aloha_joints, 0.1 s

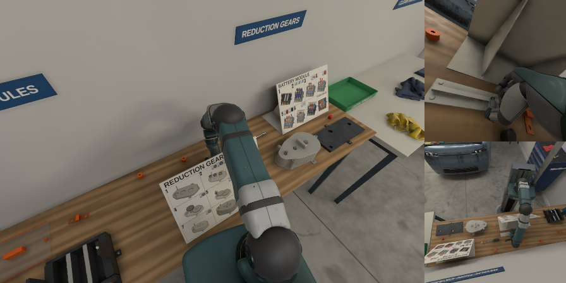R joints 3 71 70 78 -171, 523 -41 12, -4 -10 -99, -98 17 3, 10, tips 17 29 107, 18 65 108, 6 43 74. Torso joints 765. Base. Head -17 50. Camera 14 150 853, 62 -19 -76, -29 -96 0
[0.045, 1.237, 1.215, 1.369, -2.978, 0.10, 0.017, 0.029, 0.107, 0.018, 0.065, 0.108, 0.006, 0.043, 0.074, 0.765, 0.000, 0.000, 0.000, -0.298, 0.870]

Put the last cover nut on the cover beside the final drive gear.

[0.045, 1.245, 1.210, 1.364, -2.979, 0.10, 0.017, 0.029, 0.107, 0.018, 0.065, 0.108, 0.006, 0.044, 0.074, 0.765, 0.000, 0.000, 0.000, -0.298, 0.870]
